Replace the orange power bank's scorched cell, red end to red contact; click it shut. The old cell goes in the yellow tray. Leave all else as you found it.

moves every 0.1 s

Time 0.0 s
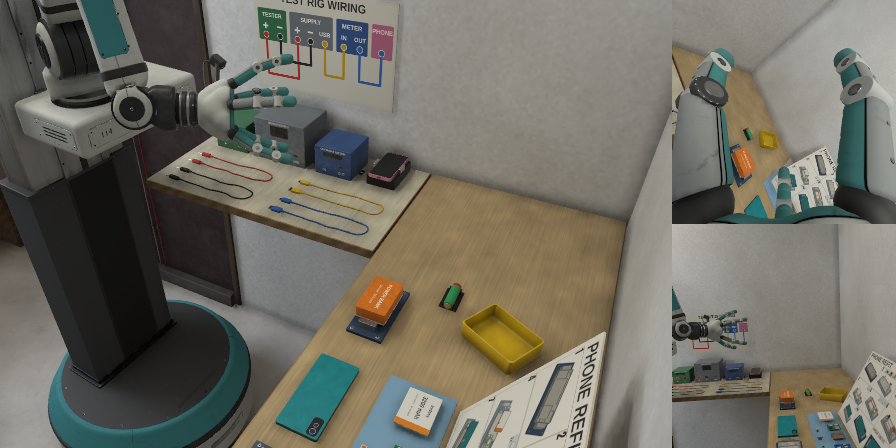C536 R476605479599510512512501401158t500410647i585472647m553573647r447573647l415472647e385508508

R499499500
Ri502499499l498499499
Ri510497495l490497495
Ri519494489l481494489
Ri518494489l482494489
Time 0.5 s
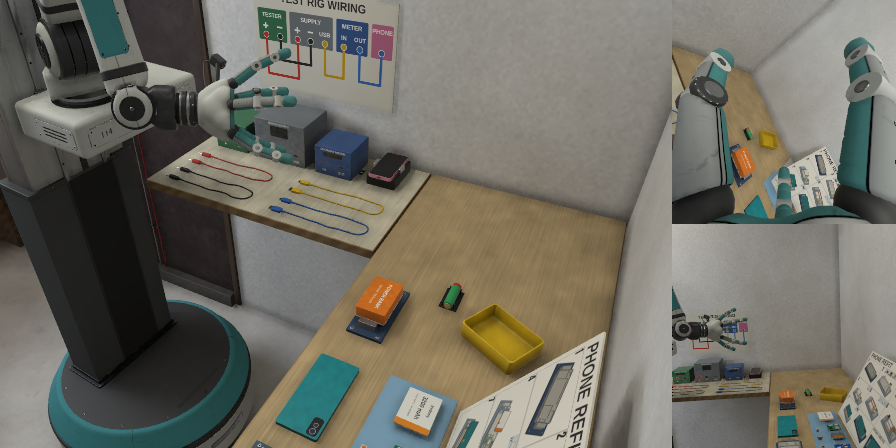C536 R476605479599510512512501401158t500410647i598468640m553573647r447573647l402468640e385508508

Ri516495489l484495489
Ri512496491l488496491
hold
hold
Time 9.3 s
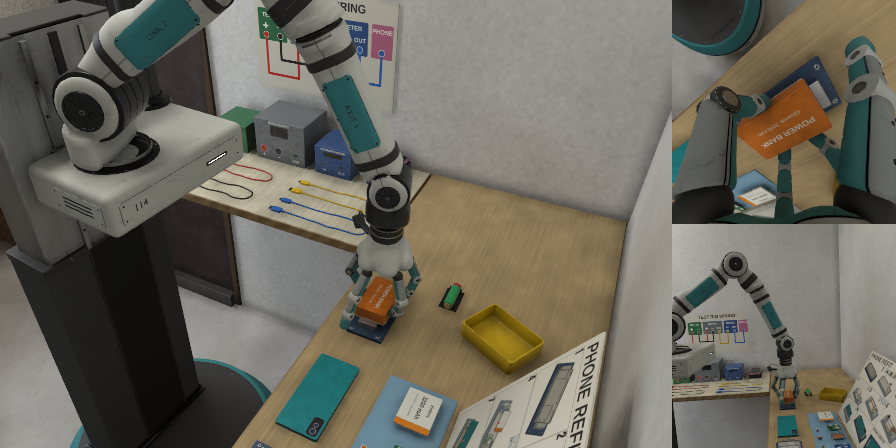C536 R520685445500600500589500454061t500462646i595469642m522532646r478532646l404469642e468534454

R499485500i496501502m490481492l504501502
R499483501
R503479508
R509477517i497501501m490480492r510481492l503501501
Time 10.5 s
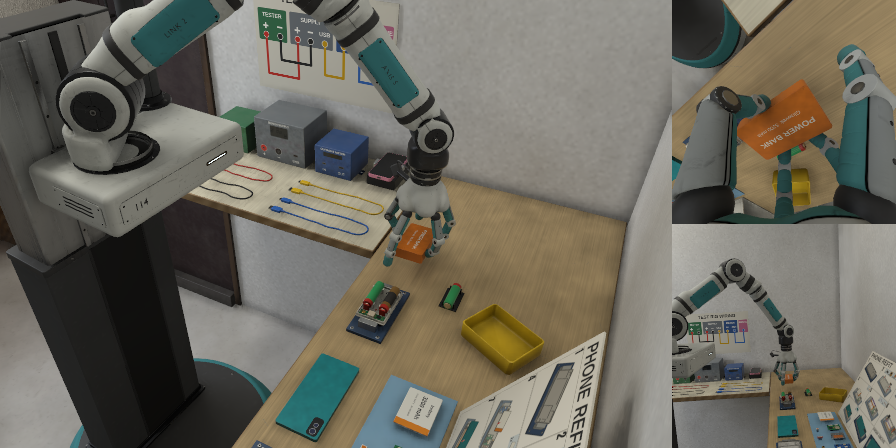C536 R542676480499600500589500454061t500462646i589471645m522532646r478532646l411471645e473539473

R517516529
R510525519
R504526508m491480492r509480492
R500521502
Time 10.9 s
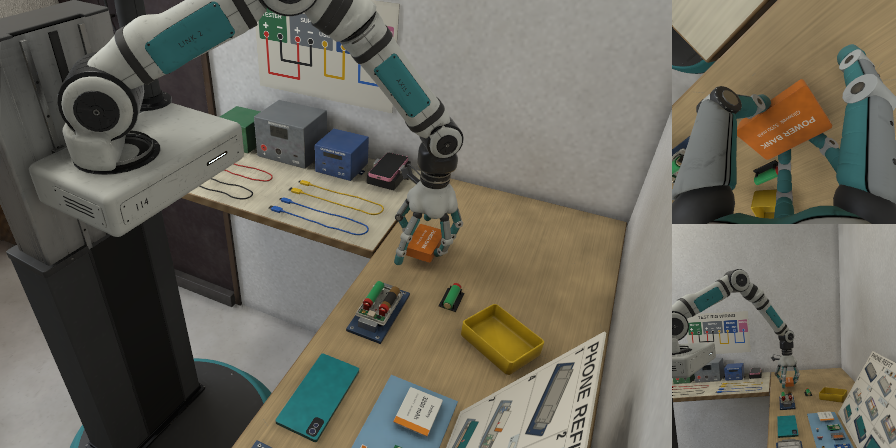C536 R548686490499600500589501454061t500462646i589471645m522532646r478532646l411471645e479549478

R499515500500500499500
R499510500
hold
R499500499
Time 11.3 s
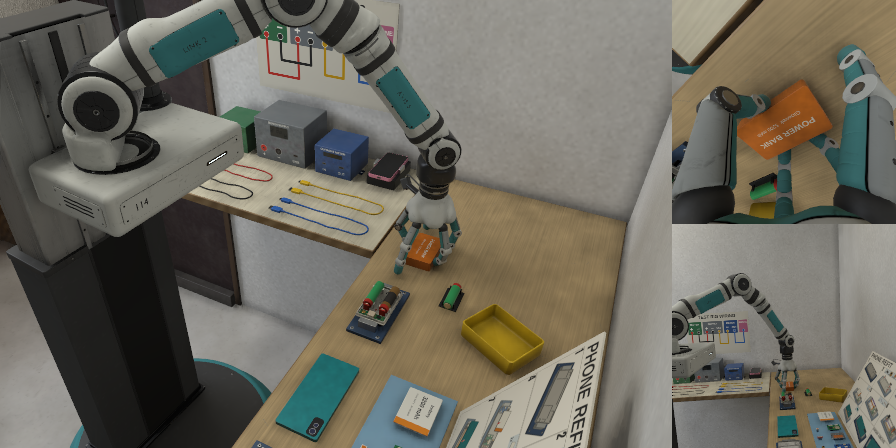C536 R548691490500600500589500454061t500462646i589471645m522532646r478532646l411471645e481552479

hold
hold
Rt500519493m493485495r507485495
R498498500t500507498m498494499r502495499
Rt500499500m501500500r500501500
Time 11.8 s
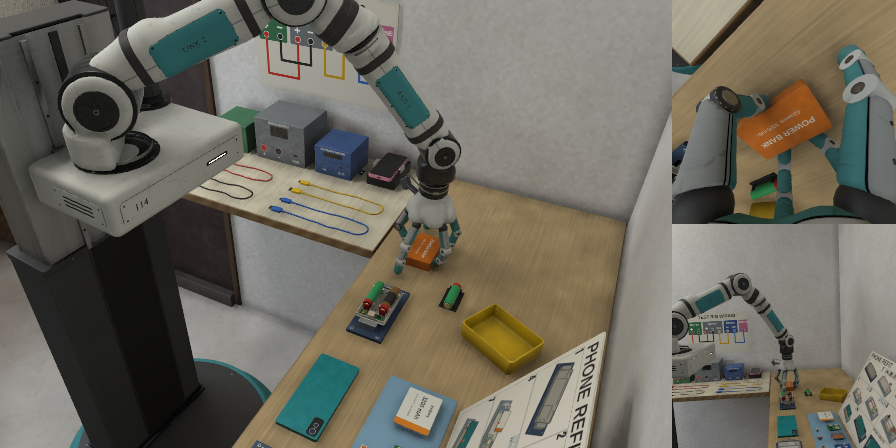C536 R548691490500600500589500454062t500461647i589471645m522532646r478532646l411471645e481552479

hold
Rm500501500r499500500
Rt500500499m500501500r499500500
Rt500498500m502502500r498502500
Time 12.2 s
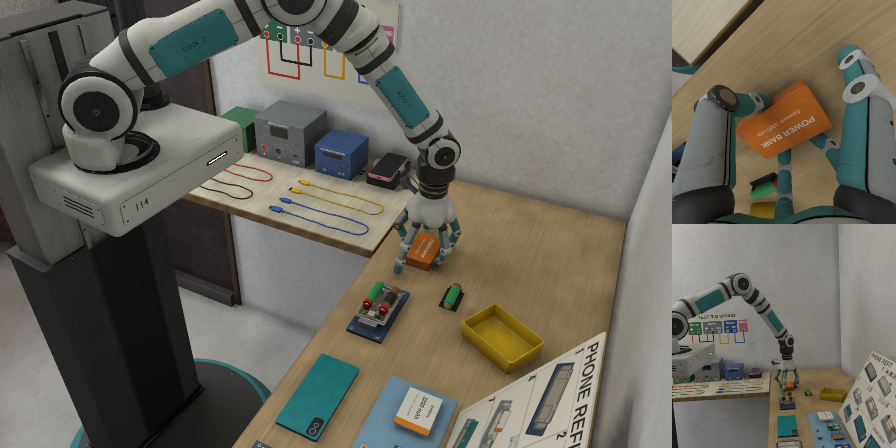C536 R548691490500600500589500454066t500459646i589471645m523534647r477534646l411471645e480552479

Rt500493500i508497496m505505500r495506500l492497496
Rt500491500i513496492m505506500r494506500l487496492
Rt500494500i513496492m504504500r496504500l487496492
Rt500498500i513496491l487496491
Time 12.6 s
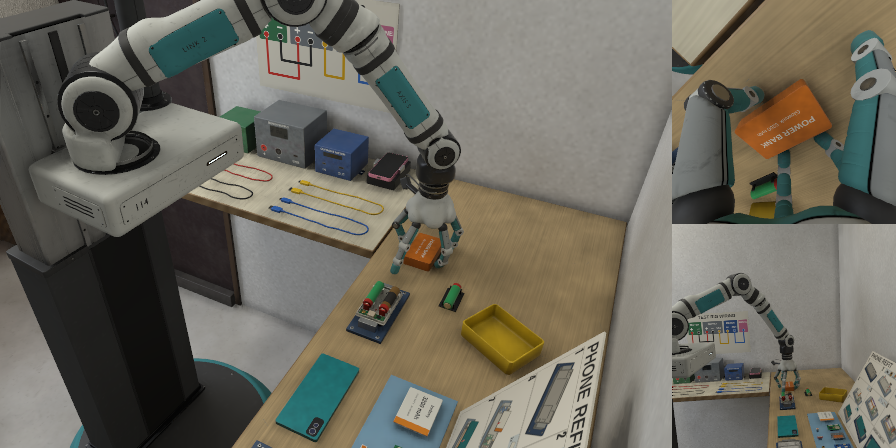C536 R548691490500600500589500454081t500451646i601467638m528539647r472539647l399467638e480552479

R499496499t500504500i514496490m498497500r502497500l486496490
R499488499t500507500m496494500r504494500
R499478499t500510500m494491500r506491500
R498467498t500511500m493490500r507491500
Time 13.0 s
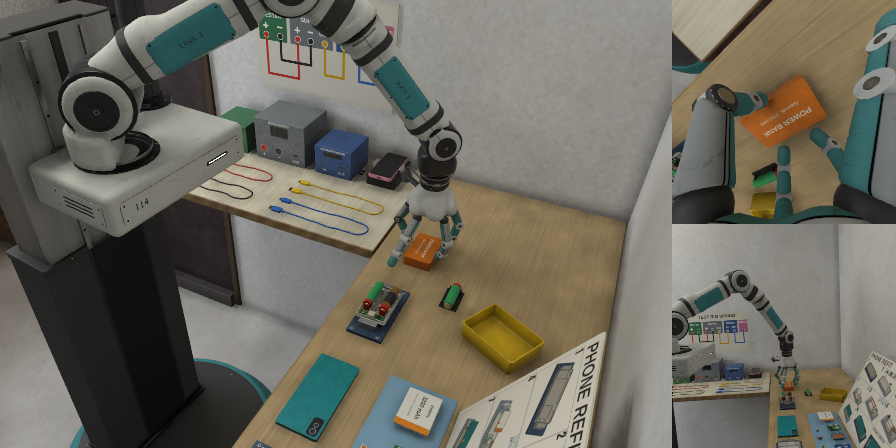C536 R548686490500600500589500454068t500458646i613464629m525534647r475534647l387464629e479549478

R495463491501500502500t500511500m493490500r507490500
R488471477503500505500t500511500m493490500r507490500
R482483464504500507500t500511500m493491500r507490500
R479493458504500508500t500502499m498498499r501498499
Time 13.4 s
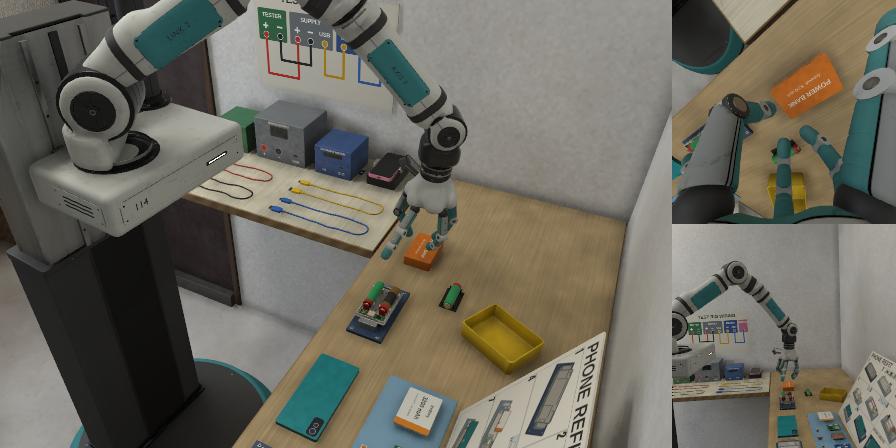C536 R542674478493600504588508454038t500473647i613464629m516522647r484522647l387464629e474540472

R479499456504500509500t500509496i498500502m495493496r505493496l502500502
R478502456504500509500t500502500i499500500m499498500r502498500l501500500
R478502456504500509500m499498501
R478501456504500509500t500500502i501500499m500499502r501499502l499500499
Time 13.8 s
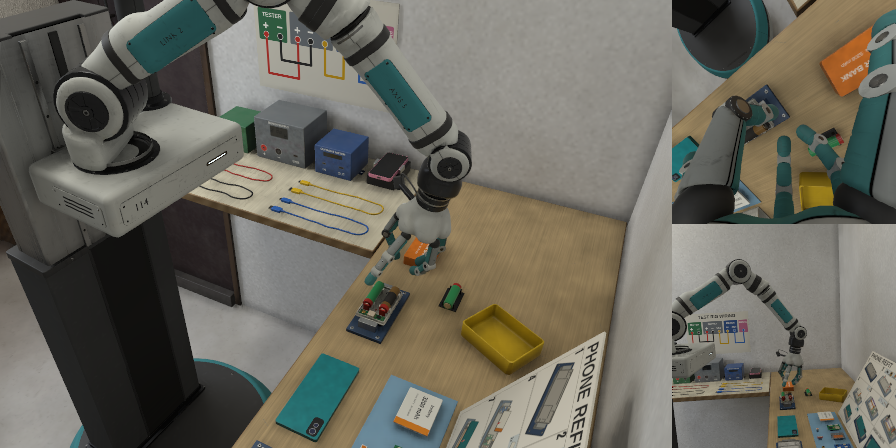C536 R532675459479597511586523455032t500476646i611464630m514519646r486519646l389464630e474540460

R480502458504500509500t500506498i500500501m497495498r503496498l500500501
R482505463504500508500t500500501i501500499m499500500r500499500l499500499
R486509472502500506500t500501499m499499499r501498499
R492512486t500505498i498501502m496496498r504495498l502501502
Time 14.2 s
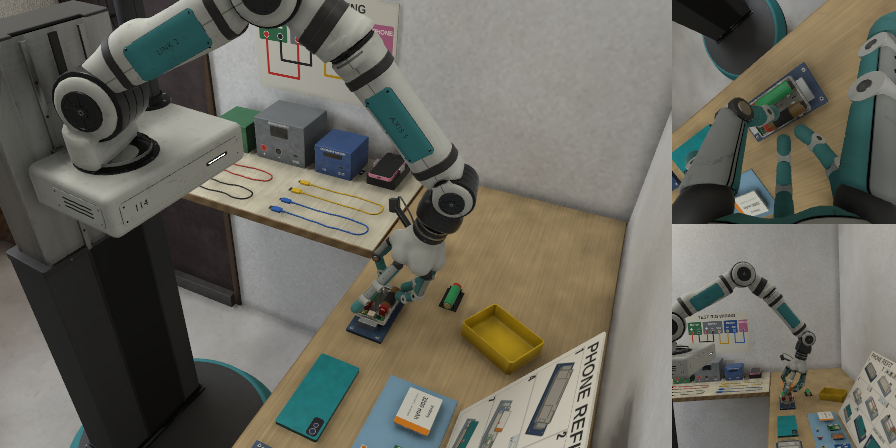C536 R526677446470594516583534456027t500478646i610464632m513517646r487517646l390464632e475544450

R496512496500500501500t500500501i502499498m501501501r500501501l498499498
R498507500
R499502500t500496502
Ri504499496l496499496
Rr499501500
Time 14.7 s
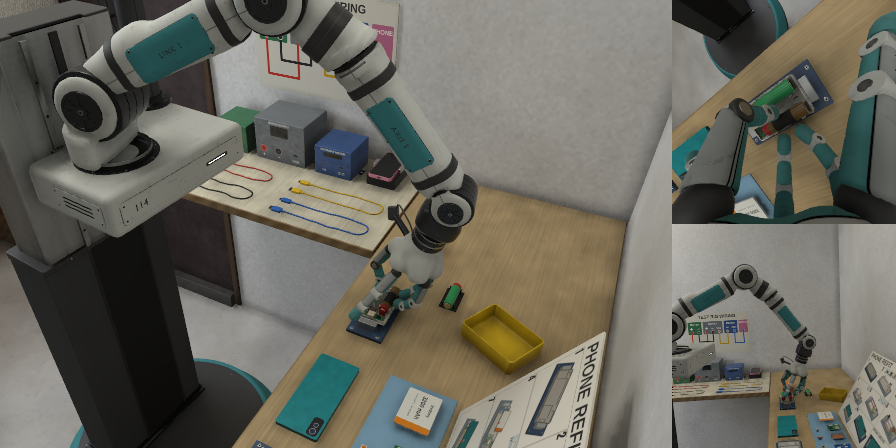C536 R525681445469594516583535456028t500478647i610464632m513518647r487518647l390464632e477547449

hold
hold
R499506499
R499512499
R499513500
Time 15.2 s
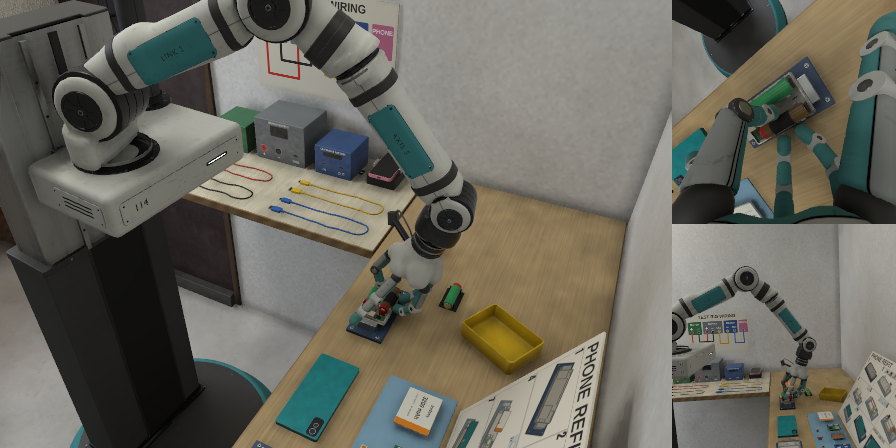C536 R526685445469594516583535456029t500477647i610464631m513518647r487518646l389464631e478549449

R499511500500500499500
R499509500
R500507499
R502504498
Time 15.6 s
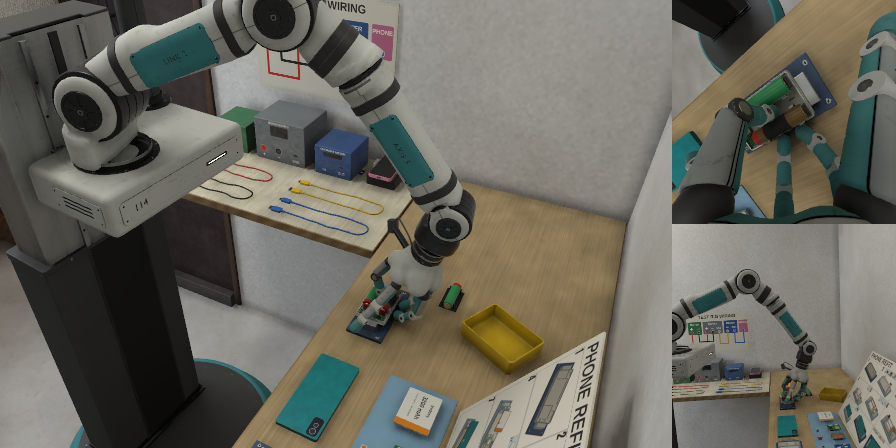C536 R526688445470594516583534456030t500477647i610464631m513518647r487518646l389464631e480552449

R505502496
R507501495
R508499495t500505498
R506498496t500509497
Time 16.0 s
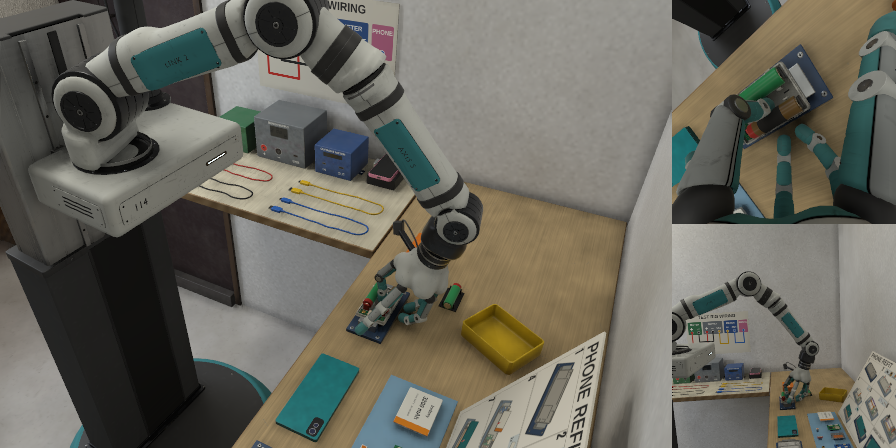C536 R528689443469594516583535456035t500468650i610464631m513518647r487518646l389464631e480554448

R503496497t500512496
R502495498t500515495
R502494498t500517494
R502494498t500518493
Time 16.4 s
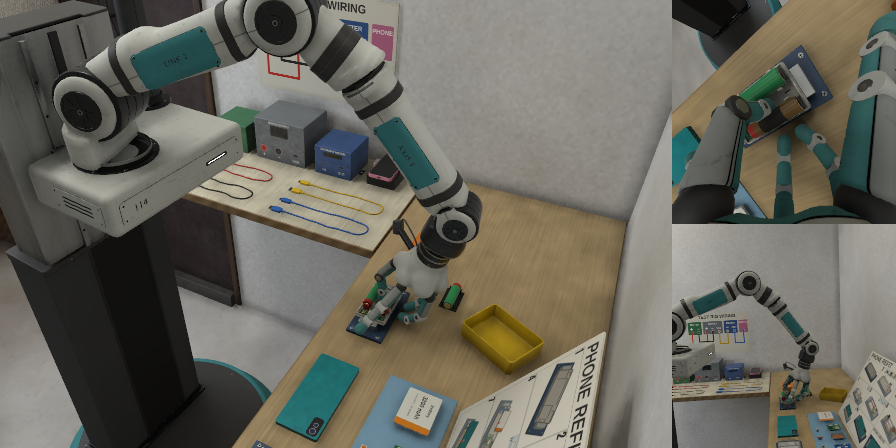C536 R528688443469594516583535456034t500470650i610464631m513518647r487518646l389464631e480554448

R501493499t500519492
R501493499t500519491
R500493499499500498500t500519491
R498492500497500493500t500518491
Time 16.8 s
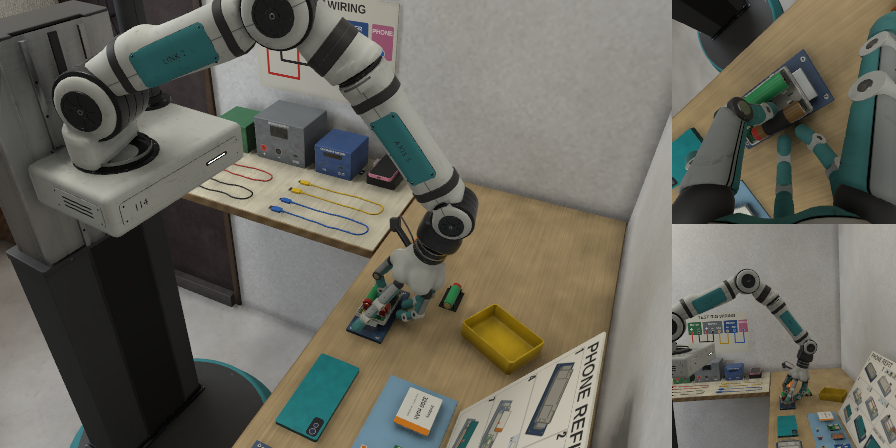C536 R527687444470594515583534456031t500474648i610464631m513518647r487518646l389464631e479552449

R495492502494500488500t500518491
R494492502492500485500
R493493502492500485500
R496495501495500490500t500510494
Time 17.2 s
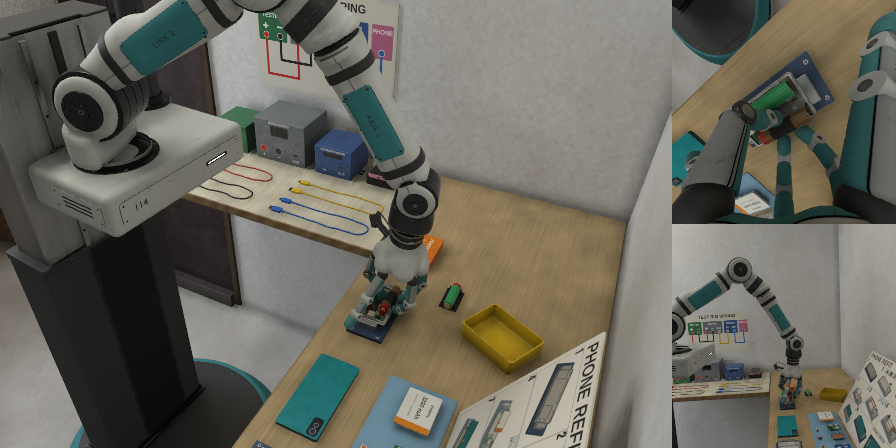C536 R524685445491599504588510453024t500485643i611464631m513518647r487518646l389464631e473540453

Rt500507496
Rt500503498
Rt500501499
R501498499500500499500t500497502i502499498m499499500r501499500l498499498
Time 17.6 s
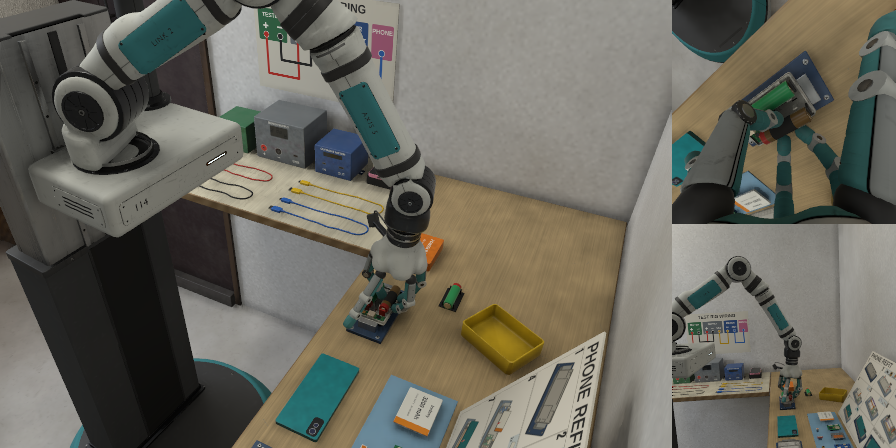C536 R524685445492600504588509453024t500485643i611464631m513518647r487518646l389464631e472539453

Rt500494503m497496500r503496500
R500499499500500499500t500494503m495493500r505493500
R499499499499500498500i502499498m497496500r503496500
Rm497495500r503496500
